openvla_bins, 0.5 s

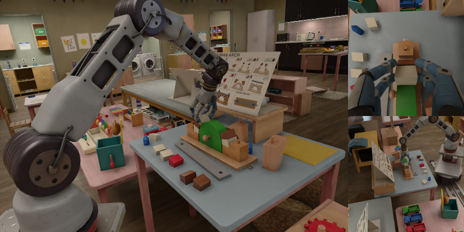R 125 0 1035, -14 78 61, 85 -22 48, 38, tips 18 -27 147, 18 27 146, -18 29 147, -18 -29 147. Base. Camera 472, -9 -95 -31

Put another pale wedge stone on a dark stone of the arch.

128 128 128 128 128 128 136 128 117 128 128 139 128 128 143 134 128 113 132 128 128 128
